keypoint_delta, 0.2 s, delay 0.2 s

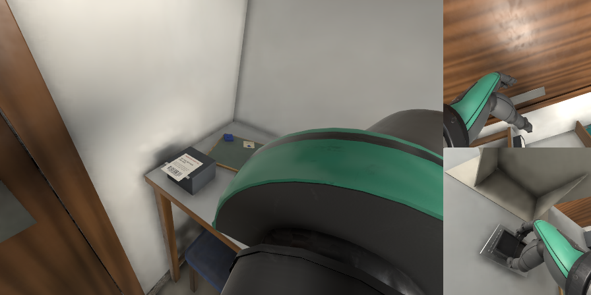R 525 400 335, 12 99 4, -65 11 -75, 49, tips 15 15 124, 24 79 125, 7 79 125, -10 43 56, -22 41 51. L -376 248 -126, 28 -36 89, 94 -8 -32, 96, tips 15 12 123, 21 -106 124, 4 -106 125, -13 -107 122, -28 -104 102. Base. Head -60 33. Camera 1351, 4 58 81, 100 -8 0

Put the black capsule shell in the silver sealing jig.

R495507501492501488511498510t501518497i498491499m499490497r500499500l500500500 L500500500 B500500500 E501500
